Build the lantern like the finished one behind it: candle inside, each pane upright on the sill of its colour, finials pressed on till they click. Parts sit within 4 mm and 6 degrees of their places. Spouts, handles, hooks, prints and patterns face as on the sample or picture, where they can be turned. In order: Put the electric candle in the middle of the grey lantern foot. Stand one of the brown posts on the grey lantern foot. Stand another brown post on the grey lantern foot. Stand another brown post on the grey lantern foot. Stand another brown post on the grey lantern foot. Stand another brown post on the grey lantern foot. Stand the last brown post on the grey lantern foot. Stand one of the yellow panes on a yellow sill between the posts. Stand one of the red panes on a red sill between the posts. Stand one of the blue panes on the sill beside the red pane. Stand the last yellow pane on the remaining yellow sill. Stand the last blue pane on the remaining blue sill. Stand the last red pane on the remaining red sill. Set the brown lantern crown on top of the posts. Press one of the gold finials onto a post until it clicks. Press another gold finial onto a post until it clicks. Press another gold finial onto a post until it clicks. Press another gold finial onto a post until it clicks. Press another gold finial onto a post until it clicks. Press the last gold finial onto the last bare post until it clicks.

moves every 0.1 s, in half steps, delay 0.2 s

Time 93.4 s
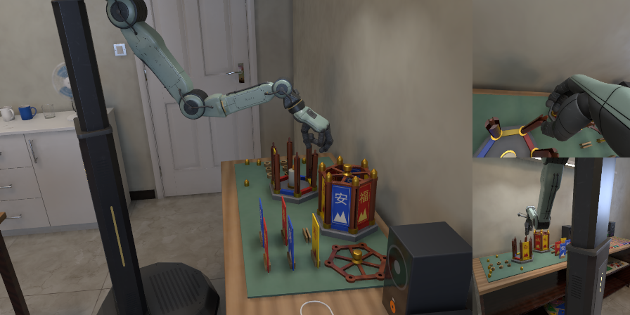C522 R567636596501599517588507454034t519529648i531583650m509583649r487548580e454590613

R499530506
R498516504t500504500i500495500m500496500
R500508502t500504500i500495500m500496500
Ri500495500m500496500
R500502500t500504500i500495500m500496500
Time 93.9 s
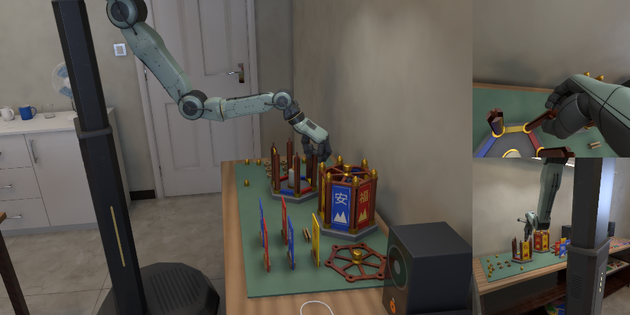C522 R567645598501599517588507454024t520534649i531577650m509578649r487548580e453590614

Rt500504500i500495500m500495500
Rt500499500i499500500
Rt500504499i499497499m499499499
Rt501514496i499494498m499496498r500500497
R500500500t502518494i499492497m499495497r500500496
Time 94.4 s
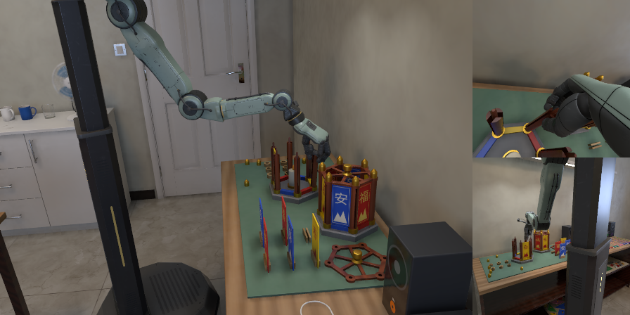C522 R567645598501599517588507454018t519535649i531572650m509573650r487548580e453590614

Rt502516495
Rt502516495i498491497m500493497r500500496
hold
Rm500492497r500500497
R500498504496500500500t502517495r500501497
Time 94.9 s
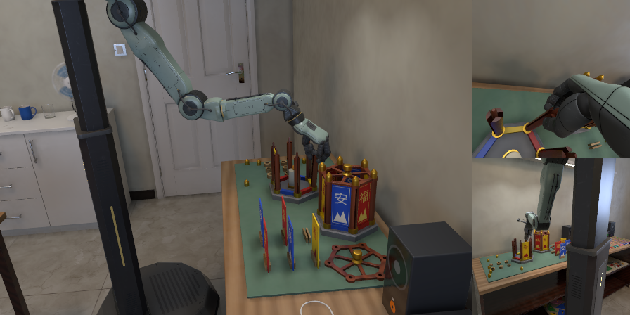C522 R567646598501599517588507454015t519539648i531572650m508574649r487548574e453590614

R499498510494500501500r500501497
R500498516490500499500i498490497r500501497
R498498518486498499500t502518495m500491497r500501497
R498496520484498500500
R500496520486498499500t502519494r500501498
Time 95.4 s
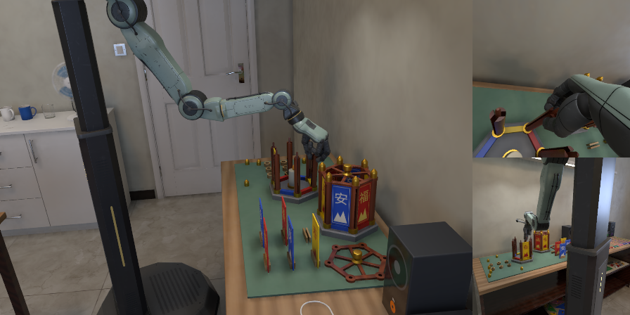C522 R567645600501599511588504454015t519539648i531571650m508573649r487550570e452591616

R500500518488498501500m499491496r500502499
R499502514490500501500t502520493i498489496
R499504508
R498506502t502521493m500490496
hold
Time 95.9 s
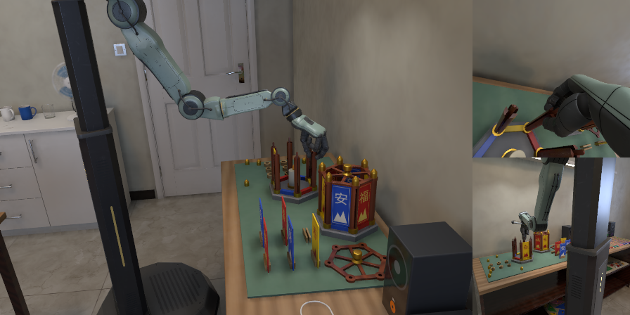C522 R567645604501600499589499454014t519539648i531571650m508573649r487552567e451592620

R500502498500500500500
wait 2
Rt501516495i499492497m500492497
R500500500t500505499i500497499m500497499
Rt500499500i500501500m500501500
R500500500
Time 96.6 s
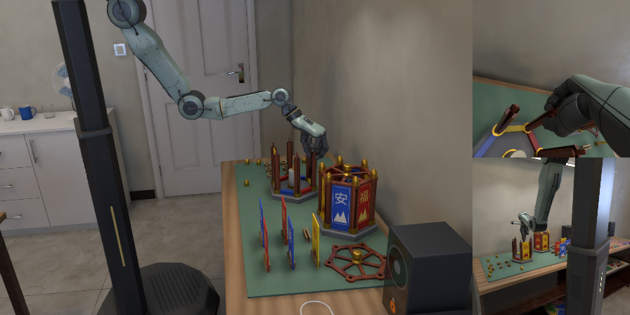C522 R567646604501600499589498454015t519538648i531571650m508573650r487552568e451592620

Ri499501500m500501500
Rt500500499i500501500m500501500
Rt500498500i500503500m500503500
R500492500t500493500i500509500m500507500r500498503
R500484500t500492501i500510500m500508500r500497507
R500466502t500495500i500507500m500505500r500497508
R500448502i500502500r500498507
R500440500r500500505
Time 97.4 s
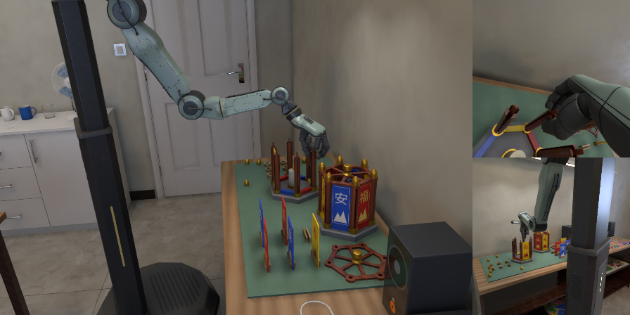C522 R567643604501600499589499454033t519530649i531582650m508582650r487549572e451592620

R500442500r500500504
R500454500
R500472500
R500486500
hold
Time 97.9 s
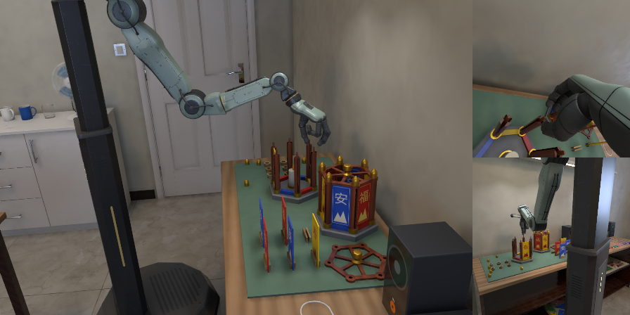C522 R567629604501600499589498454034t519530648i531583650m508583650r487548579e453591620

hold
hold
B499500500
B490500500
B476500500
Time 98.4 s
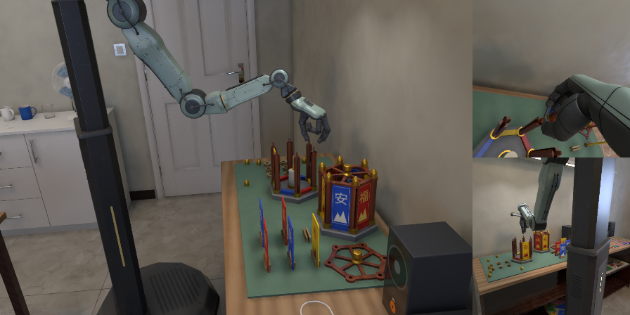C522 R567628604501600499589498454034t519530648i531583650m508583650r487548580e453591620

B465500500
B463500500
B470500500
B483500500
hold
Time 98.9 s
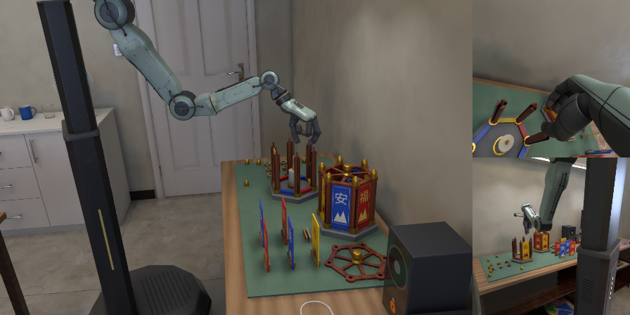C522 R552627597501600499589498454034t519530648i531583650m508583650r487548580e439591613

hold
hold
hold
hold
hold
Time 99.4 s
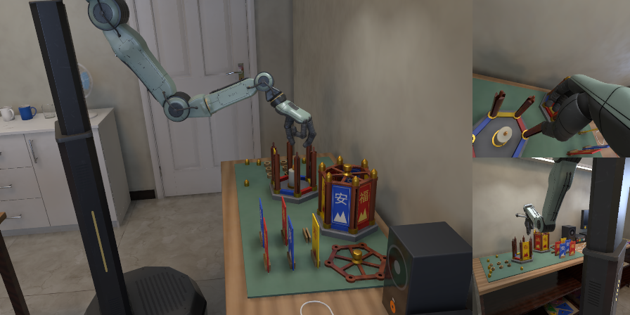C522 R552629597501600499589499454034t519530648i531583650m508583650r487548580e438591613

hold
hold
hold
R495500490500498500500i500499500
R492502481500496500500t500503500i500496500m500496500
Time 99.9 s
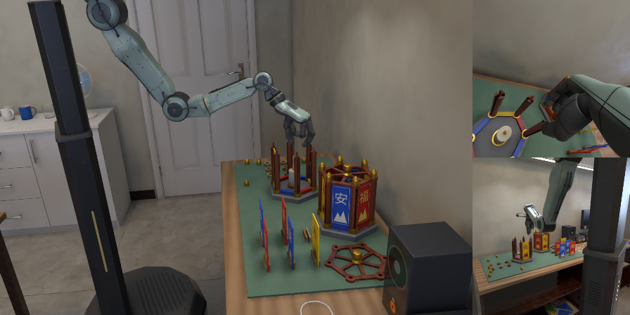C522 R551628597501600499589499454034t519530648i531583650m508583650r487548580e438591613

R489508465500492498500t500504500i500495500m500495500
R485514449500490498500i500495500m500495500
R479520430500486498500t500503500i500496500m500496500
R472522414500482498500t500503500
R469524407500480498500t500499500i500499500m500499500
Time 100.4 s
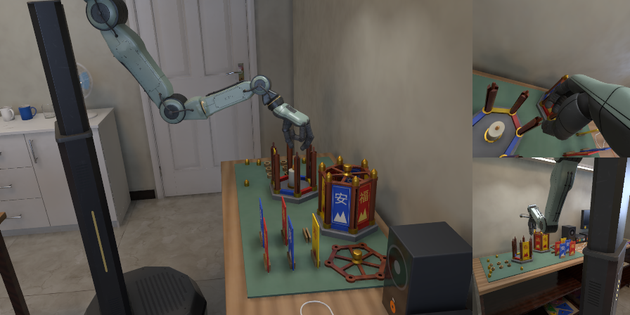C522 R548630588502600499592498461025t519533648i531577650m508578650r487548580e434593607

R471522404500480496500t501505499i499496499m500497499r500500499
R471524404500482496500t500500501i499500500m500499500r500500501
R469526407500482498500t500502500i500499500m500499500r499500500
R469524407500480498500t501510497i500496498m500495498r500500498
R471524404500480496500t500501500i501501500m500501500r500500499
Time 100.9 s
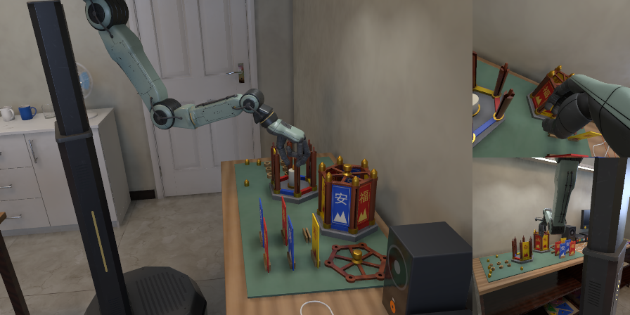C522 R540637562505600499597495478019t520536648i530574650m508575649r487548580e429593596

R473522406498482496500r500500501
R472522412498482498500
R475518426500484498500r500500501
R480514440500488498500
R488510459498492500500
